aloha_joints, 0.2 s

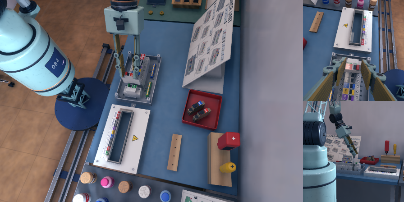R joints -9 34 130 -57 36 -28, 597 -75 172, 0 -50 -87, -100 0 0, 44. Torso joints 163. Camera 838 -454 794, -17 38 -91, 97 20 -10
[-0.161, 0.592, 2.265, -0.987, 0.626, -0.497, 0.25, 0.163]

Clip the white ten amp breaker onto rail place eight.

[-0.161, 0.614, 2.268, -1.018, 0.612, -0.461, 0.20, 0.163]
